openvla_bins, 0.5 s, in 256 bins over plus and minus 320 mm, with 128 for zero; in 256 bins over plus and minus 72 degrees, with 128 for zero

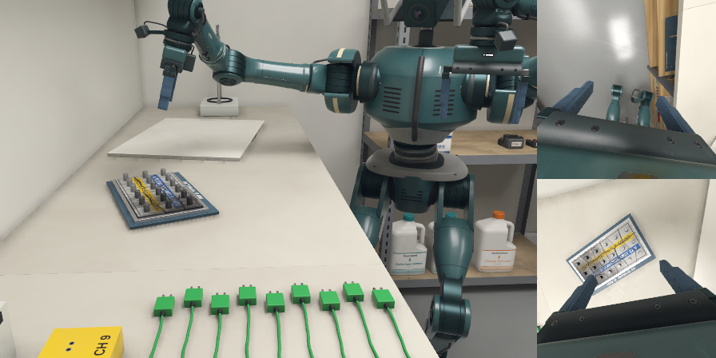R -235 -182 1111, -26 92 28, -11 -31 94, 110. L 383 -118 882, 0 95 31, -94 -11 33, 110. Base. Camera 391, 0 -95 -31

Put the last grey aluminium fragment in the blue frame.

done
